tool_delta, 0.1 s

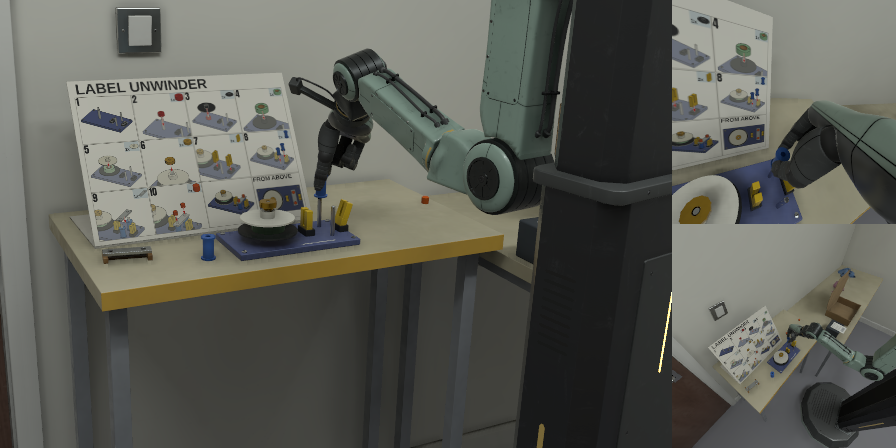R -10 417 1560, -28 96 8, 22 -2 98, 5, tips 20 38 148, 22 70 150, 8 54 76, -13 51 67. Base. Camera 1372, 1 31 95, 100 -4 0

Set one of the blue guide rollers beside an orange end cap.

R489519489501500497495t501511497i502489496m500500500r500499501 B500500500
